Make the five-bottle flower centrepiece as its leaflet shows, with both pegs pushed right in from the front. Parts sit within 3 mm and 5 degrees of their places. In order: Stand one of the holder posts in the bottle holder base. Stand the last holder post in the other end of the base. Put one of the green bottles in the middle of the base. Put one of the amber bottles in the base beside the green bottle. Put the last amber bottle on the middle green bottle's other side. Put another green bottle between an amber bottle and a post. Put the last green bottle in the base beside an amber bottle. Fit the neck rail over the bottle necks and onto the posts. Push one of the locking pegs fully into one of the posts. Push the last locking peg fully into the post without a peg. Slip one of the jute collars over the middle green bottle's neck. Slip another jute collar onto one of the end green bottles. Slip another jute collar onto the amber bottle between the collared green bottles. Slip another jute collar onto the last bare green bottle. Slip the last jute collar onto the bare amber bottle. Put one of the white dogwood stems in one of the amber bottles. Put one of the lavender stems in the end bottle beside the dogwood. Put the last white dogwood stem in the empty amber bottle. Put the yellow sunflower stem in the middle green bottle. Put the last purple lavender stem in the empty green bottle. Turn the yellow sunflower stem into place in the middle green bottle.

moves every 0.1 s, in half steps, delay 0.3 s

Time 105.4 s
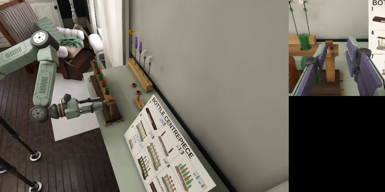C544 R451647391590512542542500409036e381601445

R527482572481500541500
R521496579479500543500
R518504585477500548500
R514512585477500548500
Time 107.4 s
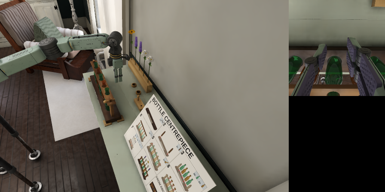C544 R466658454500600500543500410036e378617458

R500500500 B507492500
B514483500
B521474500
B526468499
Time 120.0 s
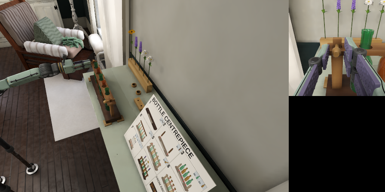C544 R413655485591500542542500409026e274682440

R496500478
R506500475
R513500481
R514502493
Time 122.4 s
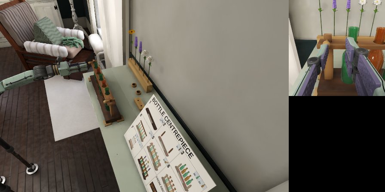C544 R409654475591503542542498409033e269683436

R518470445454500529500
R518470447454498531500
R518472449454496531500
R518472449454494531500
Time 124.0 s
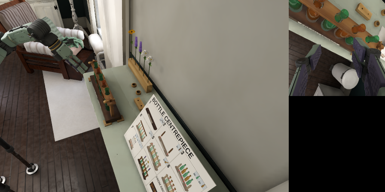C544 R420632435553585504572458445056e311616464

R500500500 B507500500
B518500500
B531500500
B543500501
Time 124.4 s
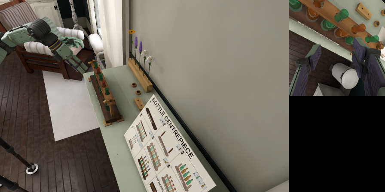C544 R420632435553585505572458445056e311616464

B553500501
B559500500
R500500500 B564500500
B565500501
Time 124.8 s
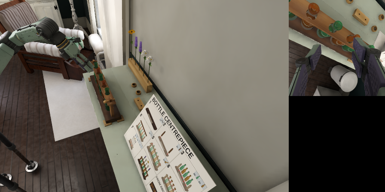C544 R430631440553585505572458445056e321616469

B565500501
B561500501
B555500500
B546500500
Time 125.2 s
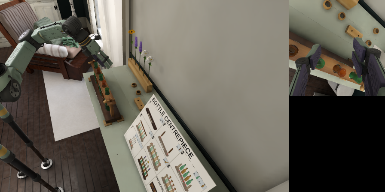C544 R454632451553585505572458445056e345616479

B535500500
B523500501
B510500500
hold
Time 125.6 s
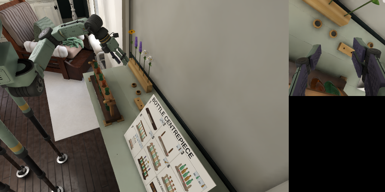C544 R475632461552585505572458445056e366616489

hold
hold
hold
hold
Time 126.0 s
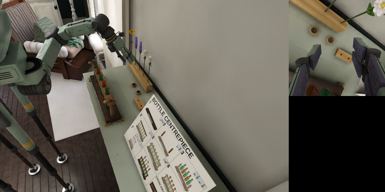C544 R481632464552585505572458445056e372616492

hold
R509512483500500502500
R522528464498498506500
R534544444497496510500
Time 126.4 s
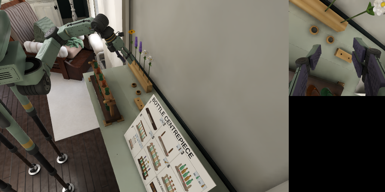C544 R480632464553585505572458445056e372616492

R544554431497494514500e576484493
R547560421495494518500e589478486
R547560421493492520500e599478477
R547560419493492522500e606486471
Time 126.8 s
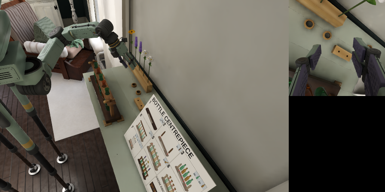C544 R486638455548588504576461447056e379616492

R547560419496492524500e610492465
R547562417496490524500e613500456
R547560421496490524500e607506451
R547562419496490524500e606514443
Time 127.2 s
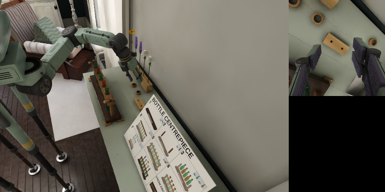C544 R496651438533594503584472453056e399612487

R547562419496490524500e602518437
R547560419495492520500e594524434
R545558425497492516500e582528434
R538556437499494512500e566530441
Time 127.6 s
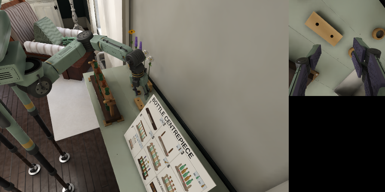C544 R506665421514599502591488460056e423612477

R531554450499496510500e549526453
R518546471
R507536485
R502520496500500500500
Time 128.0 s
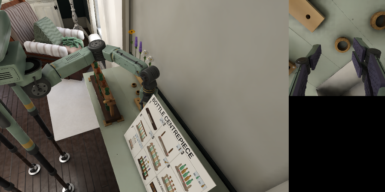C544 R515677406501600501594499465056e441618463

hold
hold
hold
hold
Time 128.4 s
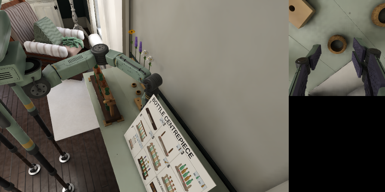C544 R516683403499600501594501466056e445622459

hold
R498500500
hold
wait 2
R502512502
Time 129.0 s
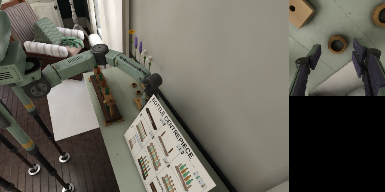C544 R516683403500600500594500466056e445622459

R502524502
R502530502
R500524500500500500472
R500514500
R500508500
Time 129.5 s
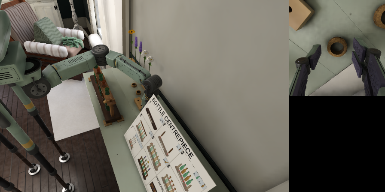C544 R516686404500600500594501466056e445623459

hold
hold
hold
hold
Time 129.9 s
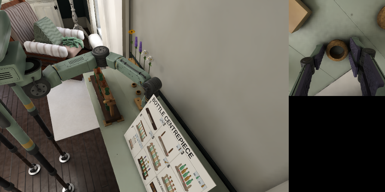C544 R516689404500600500594501466041e445626459

hold
R496478504500498500490
R489456509500496500500e487472511
R468438526500490500500e468462530
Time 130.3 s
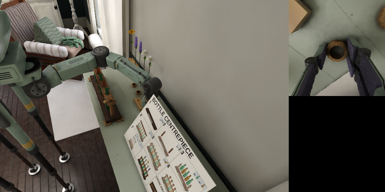C544 R516689404500600500594501466035e445626459

R447432542500486500500e449460547
R431434555500482500500e434464559
R426438559498478502500e428464557
R424440561498474502500e423466553
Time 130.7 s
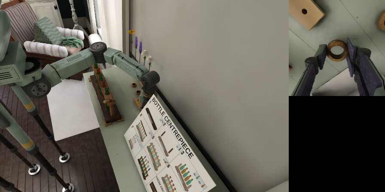C544 R512680407500600501596500470035e442621462

R422440563500472502500e417466550
R420440563500470502500e415466544
R424442561500470504500e416466536
R422440563500470502500e410468532
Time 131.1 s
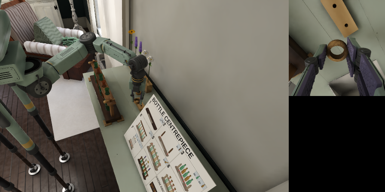C544 R496666420501600500599499487035e427613474

R420440563500470502500e406472528
R420440563500470502500e405474522
R422440561498470502500e407476516
R420442557498472502500e408478510
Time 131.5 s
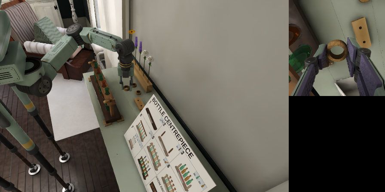C544 R480654433501600500600499508035e408606482

R415444552500474502500e406480506
R416456534500478502500e412486502
R419470515500482502500e422490497
R425488495500486502500e434496496
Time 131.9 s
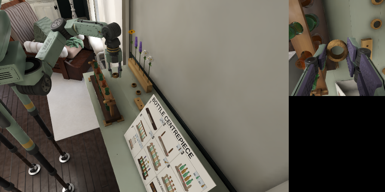C544 R463642445501600500596499529035e387601487

R439506482500490502500e450502499
R459522483498494502500e470508500
R481528491
R494520496
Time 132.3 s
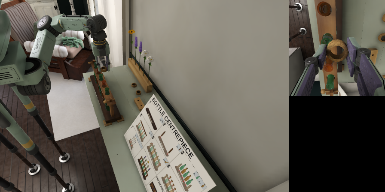C544 R447636447501600501591499540035e370599487

hold
R500502500
hold
hold
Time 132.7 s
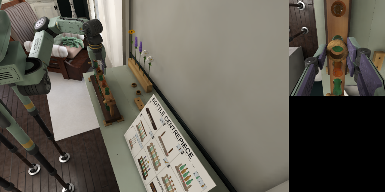C544 R443641445500600500591500542035e366601487

R502502502
R502506504
R502510502
R500512500
R500512500
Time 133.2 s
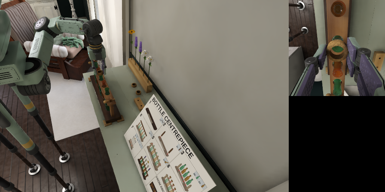C544 R443641446500600500591500542035e366602487

R500512500
R500512500
R500512500
R500510500
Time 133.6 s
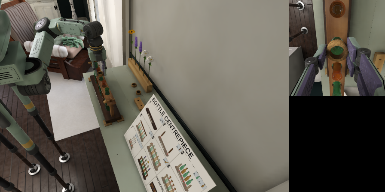C544 R443643446500600500591500542035e366603488

R500510500
R500512500
R500512500
R500512500e496498498
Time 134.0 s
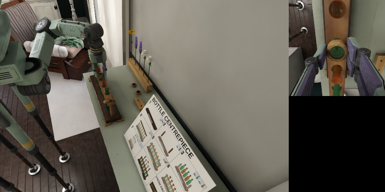C544 R443646446500600500591500542035e366604488

R500512500e496498498
R498512500
R500510500
R500510500500500500515
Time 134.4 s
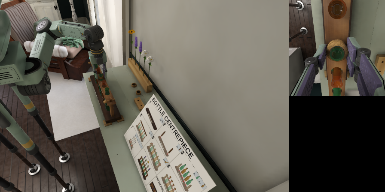C544 R443648446500600500591500542035e365605488

R500506500
R500504500
hold
hold
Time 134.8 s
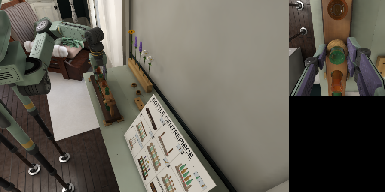C544 R443651446500600500591500542036e365606488

hold
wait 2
R500478500
R500452500
R502430498e509464487
